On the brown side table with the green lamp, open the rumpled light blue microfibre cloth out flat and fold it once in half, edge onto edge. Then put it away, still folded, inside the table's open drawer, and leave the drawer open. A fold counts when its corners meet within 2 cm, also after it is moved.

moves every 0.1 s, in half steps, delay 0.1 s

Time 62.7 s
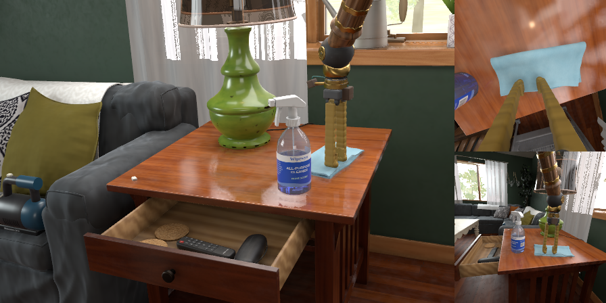C519 R578631601500600500561500579038

R538500546
R535500545
R535500545
R538500546
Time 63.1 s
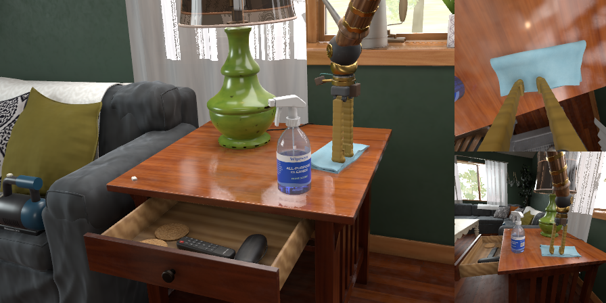C519 R585631610500600500561500579038

R537500544
R535498545
R531492547
R526482545
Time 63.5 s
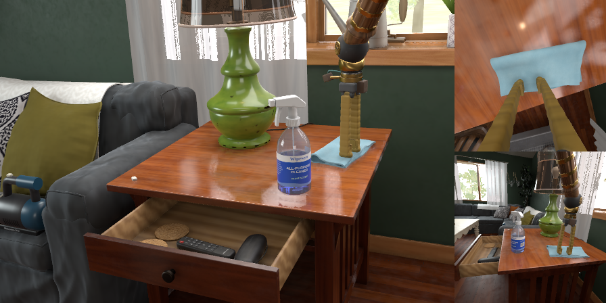C519 R592630619500600499561501579038

R511466546496498502500
R496454547490498507500
R487458545487498509500
R485468537489498508500
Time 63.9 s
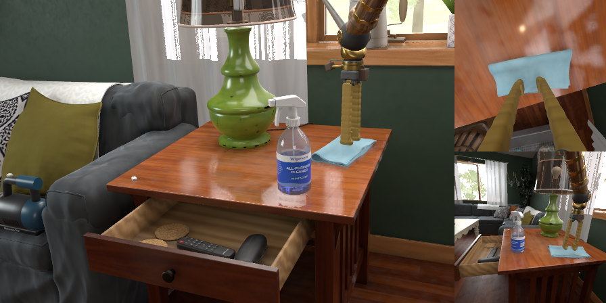C519 R592622629496600493560508580038

R488482520494498505500
hold
hold
hold
